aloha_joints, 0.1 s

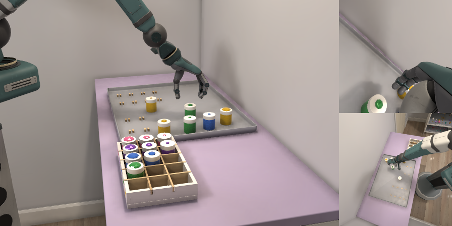R joints 49 41 104 -2 0, 462 -440 97, -1 0 -100, 66 -75 0, 62, tips 15 8 125, 21 85 126, 4 85 125. Torso joints 659. Base. Camera -596 -1022 504, 79 49 -37, 52 -85 -2
[0.857, 0.710, 1.823, -0.034, -0.008, 0.65, 0.015, 0.008, 0.125, 0.021, 0.085, 0.126, 0.004, 0.085, 0.125, 0.659, 0.000, 0.000, 0.000]

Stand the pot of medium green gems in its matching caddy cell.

[0.841, 0.740, 1.807, -0.054, 0.005, 0.65, 0.015, 0.008, 0.125, 0.021, 0.086, 0.126, 0.004, 0.086, 0.125, 0.659, 0.000, 0.000, 0.000]
